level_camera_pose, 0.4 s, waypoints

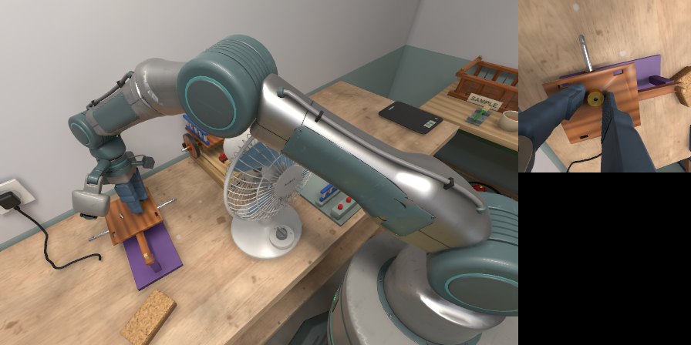R -359 547 433, 2 99 -12, 9 -12 -99, 32. Base. Camera 658, -3 70 71, 100 4 0
R410637358502599488509488401032 B500500500

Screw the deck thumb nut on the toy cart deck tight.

R413638360511599493585487449032
